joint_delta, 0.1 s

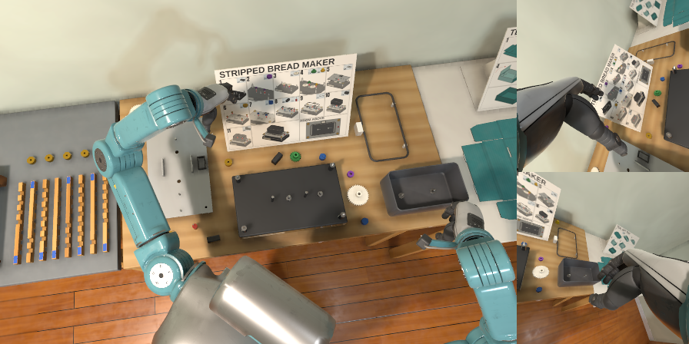R joints 118 44 -51 102 79 -115 51, 499 -239 371, 0 0 -100, 100 0 0, 34, tips 15 22 124, 21 71 126, 4 71 125. L joints 120 60 -50 104 86 -115 40, 458 333 381, 0 0 -100, -100 0 0, 96, tips 15 12 123, 23 -106 124, 6 -106 125. Torso joints 209. Base. Camera 158 31 1195, 27 17 -95, 52 -85 0

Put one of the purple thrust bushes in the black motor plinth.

R500501500499501500499501t500499500i500500500m500499500 L501499500501500500502500 B497532460
